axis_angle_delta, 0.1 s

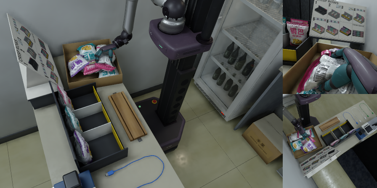R 397 -178 918, 43 45 -78, 90 -25 35, 68, tips 16 -1 126, 21 83 126, 4 82 125, -12 81 122, -27 83 109. Base. Camera 683 838 1896, -32 -55 -77, -90 42 8

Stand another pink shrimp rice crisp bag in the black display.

position: -0.8 0.0 3.3; rotation: 0.30 -0.51 -0.80 0.3; gripper: 5.2; thumb: 0.0 0.7 0.0; index: 0.0 -0.3 -0.1; middle: 0.0 -0.1 0.0; ring: 0.0 -0.3 -0.1; little: 0.0 -0.2 0.0
